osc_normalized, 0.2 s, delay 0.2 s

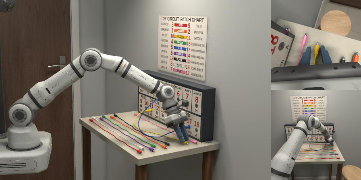R 784 -154 22, 33 -37 -87, -75 -66 0, 26. Base. Camera 327 -1771 592, 14 97 -20, 99 -14 1

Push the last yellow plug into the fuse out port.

[0.000, 0.000, 0.000, 0.000, 0.000, 0.000, 0.52, 0.000, 0.000, 0.000]
